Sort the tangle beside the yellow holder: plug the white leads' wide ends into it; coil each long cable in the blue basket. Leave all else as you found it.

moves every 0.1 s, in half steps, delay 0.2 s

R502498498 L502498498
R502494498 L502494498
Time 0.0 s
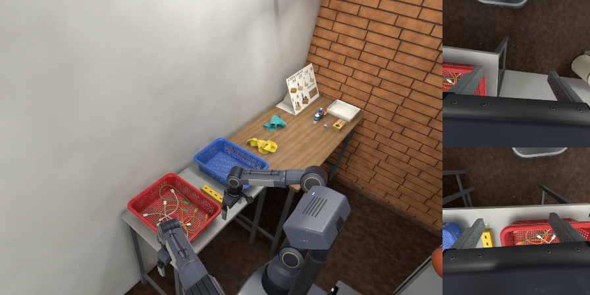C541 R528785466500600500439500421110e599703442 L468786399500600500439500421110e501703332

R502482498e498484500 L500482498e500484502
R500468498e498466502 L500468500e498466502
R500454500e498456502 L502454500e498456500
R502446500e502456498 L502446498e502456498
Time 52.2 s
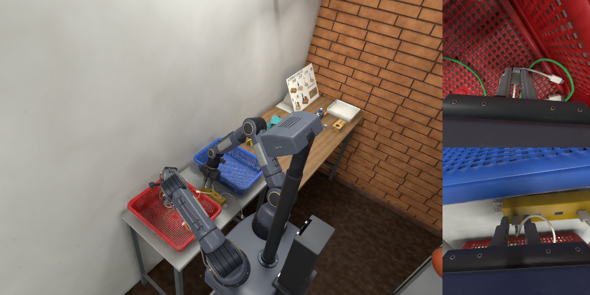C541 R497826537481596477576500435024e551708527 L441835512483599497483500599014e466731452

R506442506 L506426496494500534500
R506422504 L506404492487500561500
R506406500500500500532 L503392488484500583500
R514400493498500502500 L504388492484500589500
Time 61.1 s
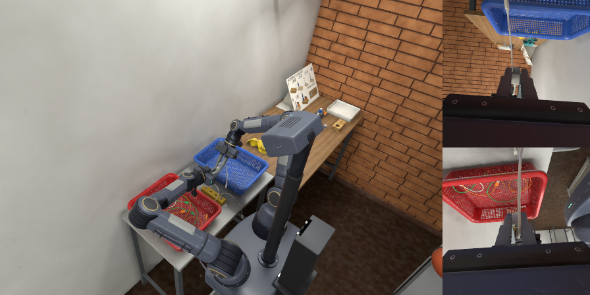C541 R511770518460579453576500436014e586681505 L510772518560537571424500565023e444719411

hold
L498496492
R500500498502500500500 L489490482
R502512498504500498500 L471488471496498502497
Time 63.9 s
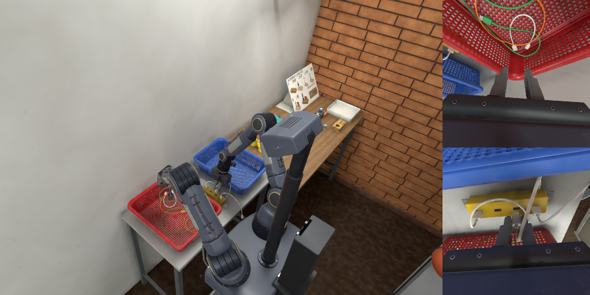C541 R511820525481596478576500435014e559697521 L450796511495587549401500489027e478693429

R500508496 L506534508496502500500
R502512496500498500500 L511562516494504500500
R502512496 L513578519492506500500
R500512498 L513588521492506500500
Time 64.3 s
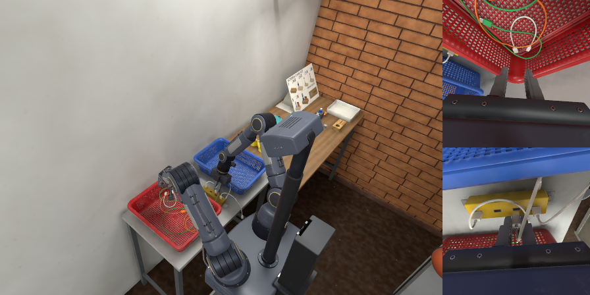C541 R511821525481596478576500435014e558698522 L451802512495588547400500490027e477697434

R500508498 L513582519492506500500
R502506498 L511562514494504498500
R502508498 L508542508496504498500
R502510498 L504520504
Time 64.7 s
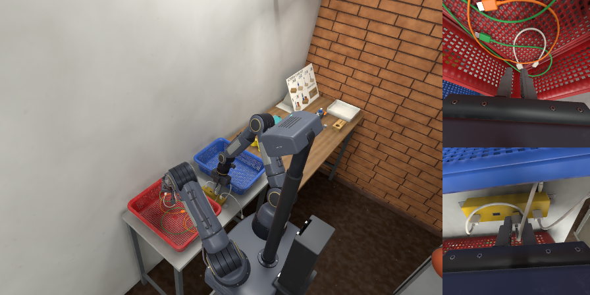C541 R511824525481596478576500435014e558699523 L454820517497591542400499495013e475709445

hold
hold
hold
hold
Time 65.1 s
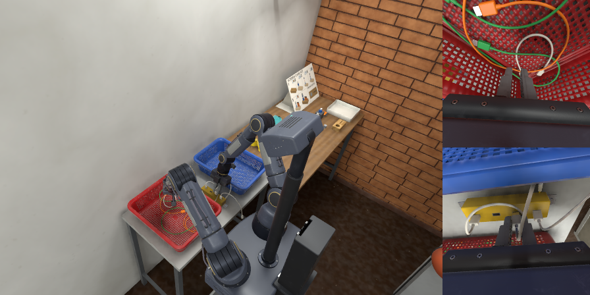C541 R511824525481596478576501435014e558699523 L454824518499591541400500496013e474711447

hold
hold
L500496498
hold
hold
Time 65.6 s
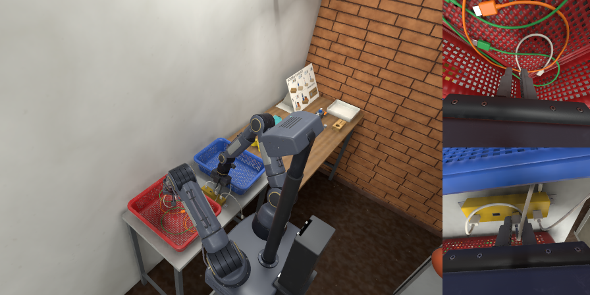C541 R511824525481596478576500435014e558699523 L454824518499591541400500496013e474711447

hold
R502512498 L500510504
R502514498 L500522510
R502518498 L501536516
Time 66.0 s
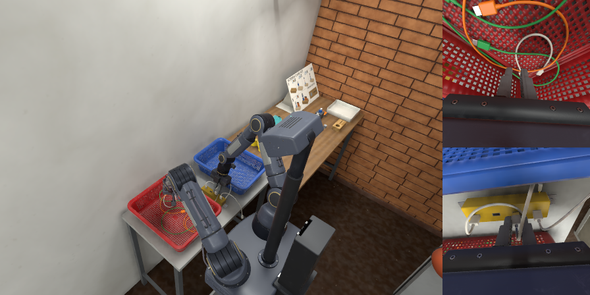C541 R511824525481596478576501435014e558699523 L454825519499591541400500496013e474712447

R502522498 L499544518
R502526498 L499538516
R502528498 L499526512
R504528498 L500514506
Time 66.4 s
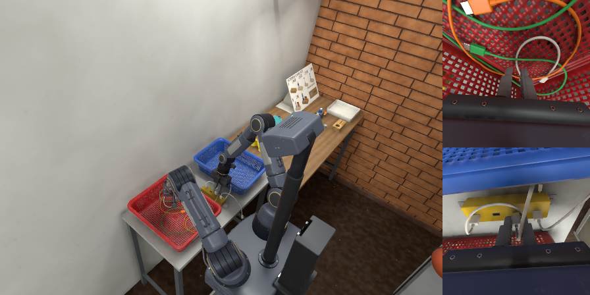C541 R511824524480595477577501436014e558700524 L454833522499591541400500496013e473720452

R504528500 L500506504
hold
hold
L502498498500500500487
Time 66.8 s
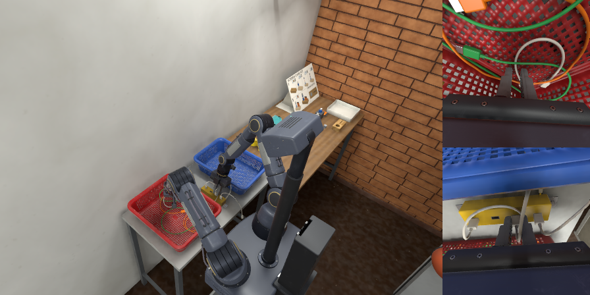C541 R511826524480595477576500435014e557701524 L454836524498591541400500496013e473722453

hold
hold
hold
hold
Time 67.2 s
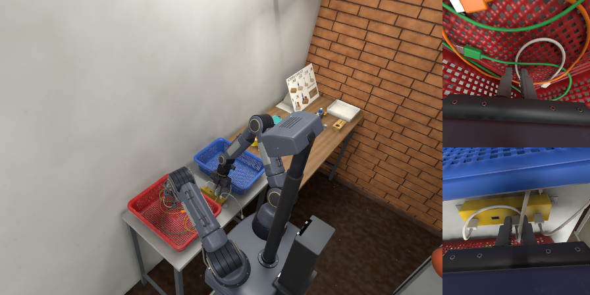C541 R511826524480595477576500435014e557701524 L454836523499591541400500496011e473722453

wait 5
L502502498
hold
hold
R502506498
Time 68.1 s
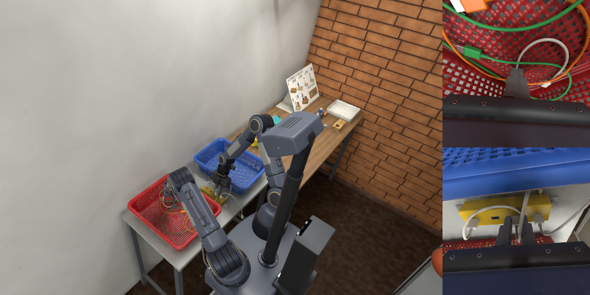C541 R511826524480595477576500435014e557701525 L454835523498591541400500496000e473722453

R502502498502500498510
R502500500
hold
hold
R500496498
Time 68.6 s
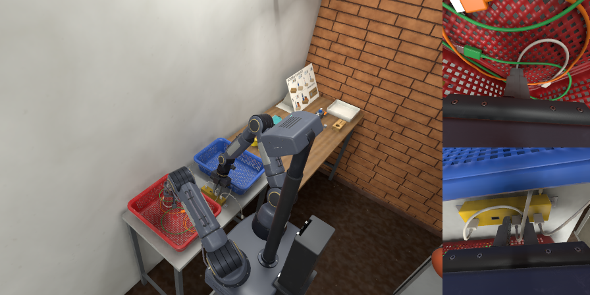C541 R511827525481596477576500435024e557701524 L454835523498591541400500496000e473722452

R502490498
R504480502
R506462506
R506444506
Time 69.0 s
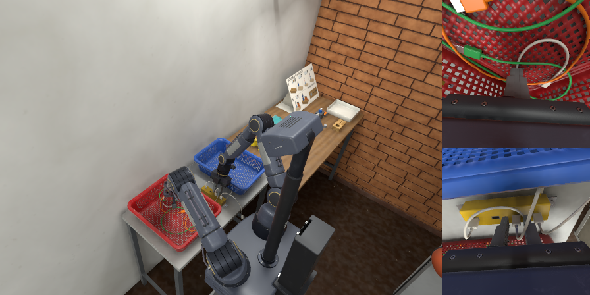C541 R511824525481596478576500435024e558699523 L454835523498591541400500496000e473722452

R506428504
R504418500500500500532
R502404502496500502500e542458458
R500398508492500506500
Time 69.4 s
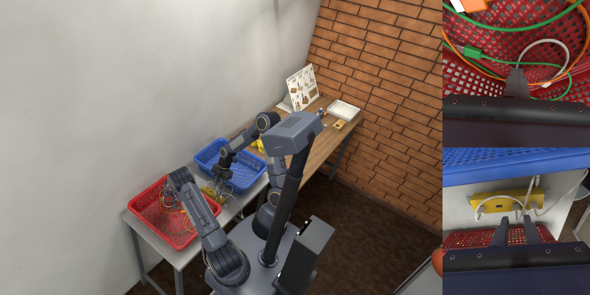C541 R512809526481596478576500435024e566691516 L454835523498591541400500496000e473722452

R499388514490498508500
R501386516486500511500
R501382520485500513500
R501384520483500513500
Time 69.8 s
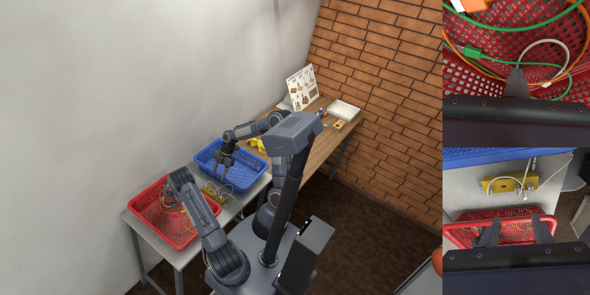C541 R513785529475593471576500435056e578684508 L454835523498591541400500496000e473722452

R501386520483500513500
R501390520485500513500
R499414514488500511500
R498444508492500506500
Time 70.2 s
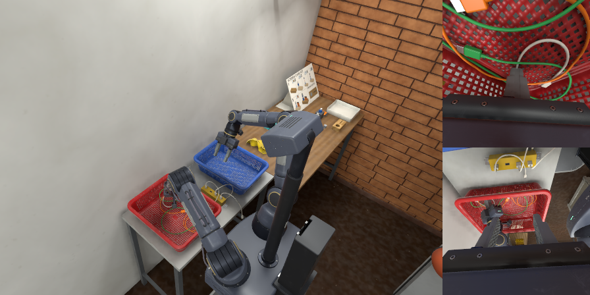C541 R513760534467586461576500435056e585682505 L454835523498591541400500496000e473722452

R500474502
R500492498498500502500
hold
R500500498
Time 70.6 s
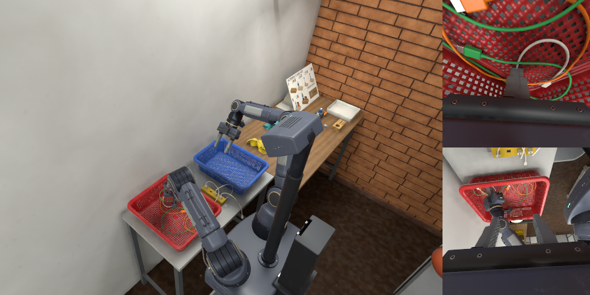C541 R513752536464583458576500435056e585682505 L454835523498591541400500496000e473722452

hold
hold
hold
hold
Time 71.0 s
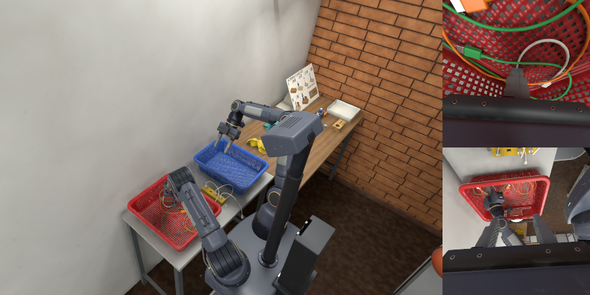C541 R513753536464583457576500435056e585682505 L454835523498591541400500496000e473722452

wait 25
L500498498
L500494498498500500515
L500494498492504502500
L502494496486508503500
L502496494482508501500
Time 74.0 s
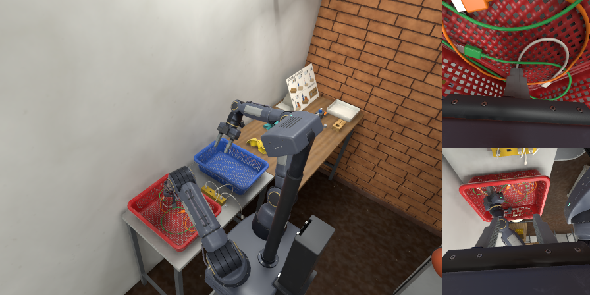C541 R513753536464583457576500435056e585682505 L454835523498592538400499498000e474721453

L500498494480508499500
L500500494480510499500
L502500496480510501500
L500502496486506501500
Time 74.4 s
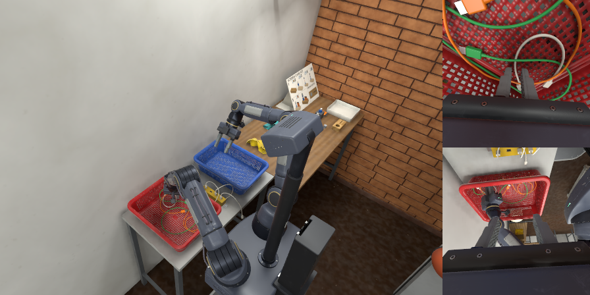C541 R513753536464583457576500435056e585682505 L454835523501597524400500505015e478724457

L500506496494504500500
L500508496
L502506498
hold
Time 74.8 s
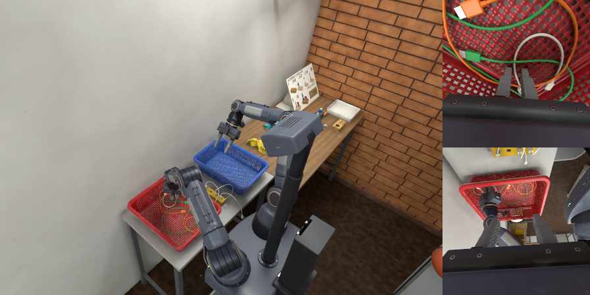C541 R513753536464583457576500435056e585682505 L454836522501598517400500508015e480726459

L500504498500500500485
hold
hold
hold
L500504498
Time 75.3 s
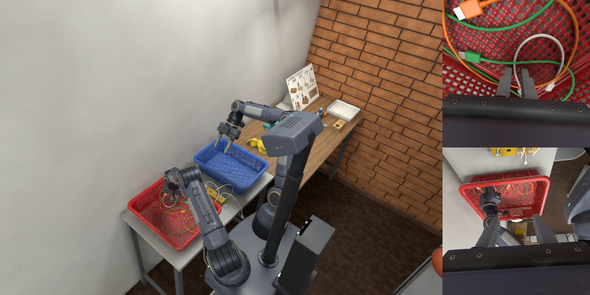C541 R513753536464583457576500435056e585682505 L454836522501599517400500508007e480727459

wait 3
L500500498
L500498498e504502504
L500494494500498500500e506496502
L500490490e502492498
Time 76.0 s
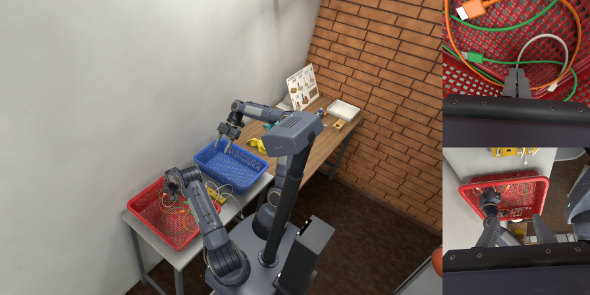C541 R513753536464583457576500435056e585682505 L454836522501599517400500508002e480727460

L497488480502494500500e500484492
L496492466500490500500e497478488
L496496458500486500500e497476488
L496498454500484500500
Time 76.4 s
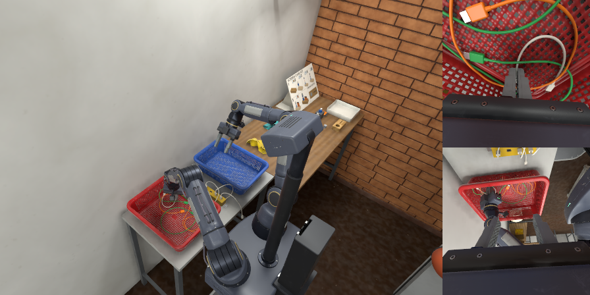C541 R513753536464583457576500435056e585682505 L454835519501598517400500505002e481723458

L496500456500486500500
L496502460500488500500
L497502470500492500500
L499504482500496500522
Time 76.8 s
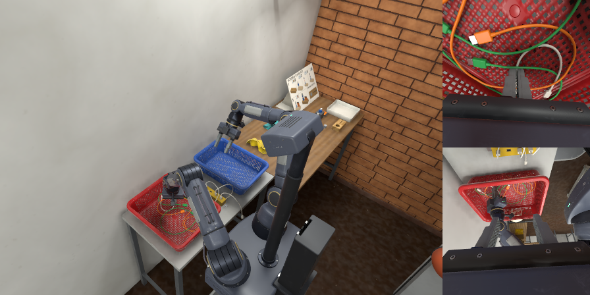C541 R513753536464583457576500435056e585681505 L453835510499598517400500494002e480718455

L500502492
L500500496500498500500
hold
hold
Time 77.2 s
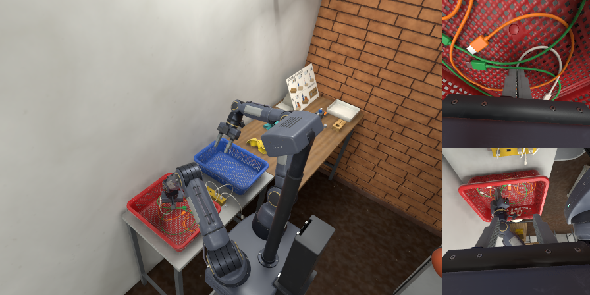C541 R513753536464583457576500435056e585682505 L453836507498598517400500491002e480717455

hold
hold
hold
L502496498
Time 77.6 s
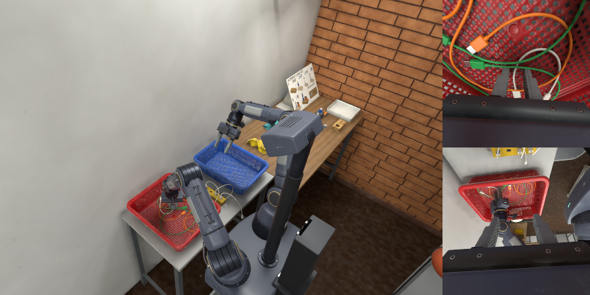C541 R513753536464583457576500435056e585681505 L452836507498598517400500490024e480717455

L502486498
L500474502502498500503
L495460522512490501500
L490450545520482503500
L488456549522480505500
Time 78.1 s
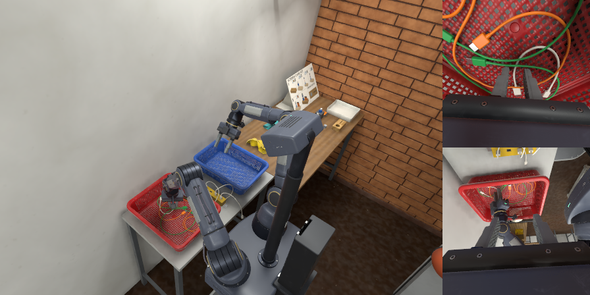C541 R513753536464583457576500435056e585681505 L452832508498598519401500489024e481714453

L492474540520484503500
L495488522512490501500
hold
hold
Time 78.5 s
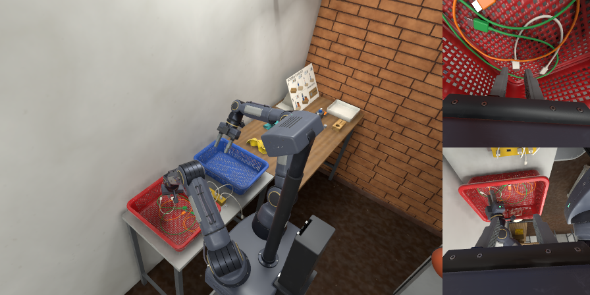C541 R513753536464583457576500435056e585682505 L450824518492594533403500476027e482712452

hold
hold
L498508502500502500500
L498520508500504500500
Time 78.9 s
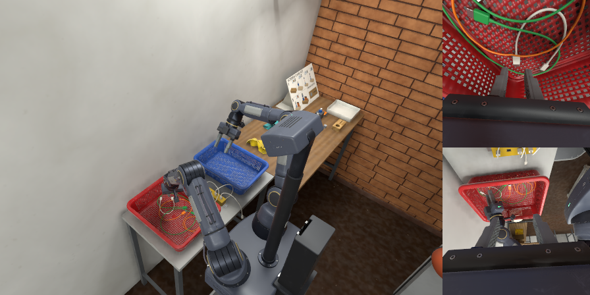C541 R513753536464583457576500435056e585682505 L450824519491594533403500475027e482712453

L497536512500508500500
L497544516500508500500
L497536514500506500500
L498524508
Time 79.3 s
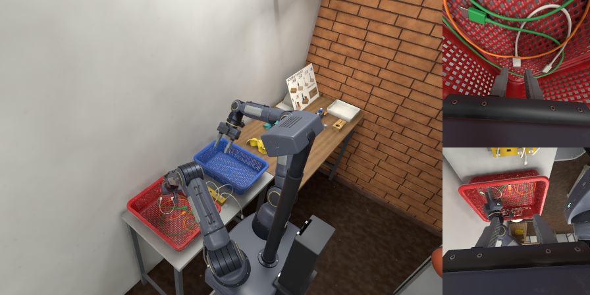C541 R513753536464583457576500435056e585682505 L450830521493594533402500479027e479719455

L498512502
L500506500
hold
hold
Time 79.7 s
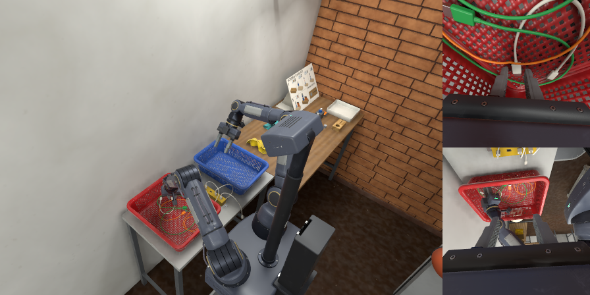C541 R513753536464583457576500435056e585681505 L449835523493594533402500481027e478722457

L500498498502500500473
hold
hold
hold
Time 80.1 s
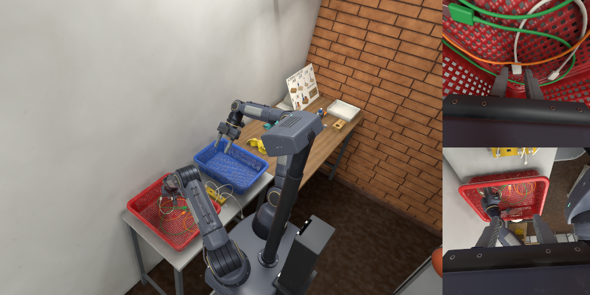C541 R513753536464583457576500435056e585681505 L449836523493594534402500481027e478723457

hold
hold
hold
hold
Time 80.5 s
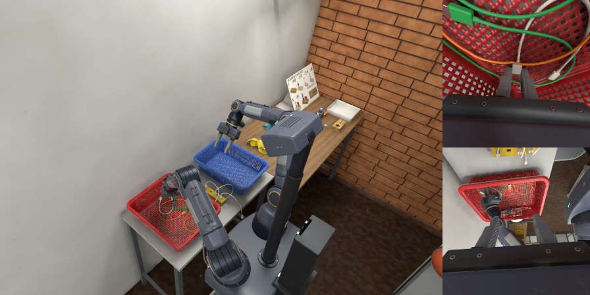C541 R513753536464583457576500435056e585681505 L449835523493594534402500481014e478723457

hold
hold
L500496496
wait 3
L500490494
L502478492
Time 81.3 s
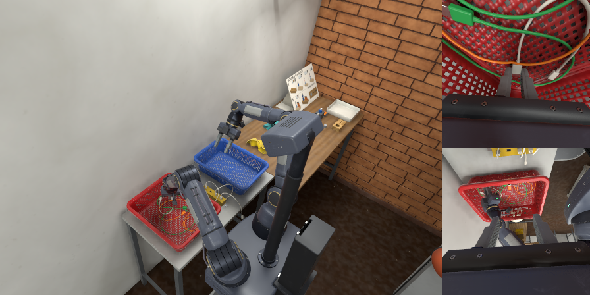C541 R513753536464583457576500435056e585681505 L449835523493594534402500481014e478722456

L504458490510500504500
L503438488524500505500
L502422490544502508500
L500412494563502511500
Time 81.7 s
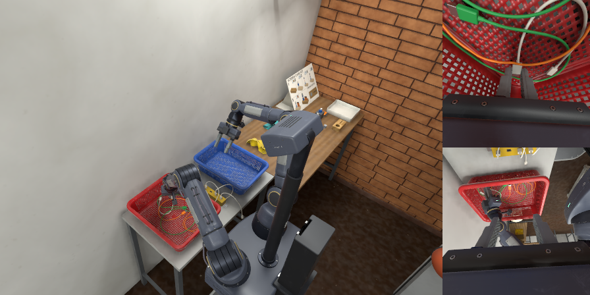C541 R513753536464583457576500435056e585681505 L450829522492592539402499481014e476714450

L498404498575500515500e371512358
L498398500579500516500e382548369
L504392502581502514500
L504390500577502512500
